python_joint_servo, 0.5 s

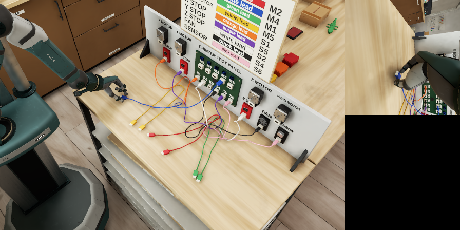R joints -79 24 136 -29 -50, 165 476 14, 52 27 -81, -46 89 0, 13, tips 15 28 124, 15 68 126, 6 44 71. Torso joints 610. Base. Camera 961 24 1009, -45 42 -78, 69 72 -1
arm.servo_j([-1.387, 0.411, 2.369, -0.509, -0.877])
arm.gripper.move(0.013)
arm.move_thumb(0.015, 0.028, 0.124)
arm.move_index(0.015, 0.068, 0.126)
arm.move_middle(0.006, 0.044, 0.071)
torso.move(0.610)
base.move(0.000, 0.000, 0.000)

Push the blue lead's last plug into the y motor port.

arm.servo_j([-1.381, 0.423, 2.361, -0.511, -0.881])
arm.gripper.move(0.010)
arm.move_index(0.015, 0.064, 0.125)
arm.move_middle(0.006, 0.044, 0.073)
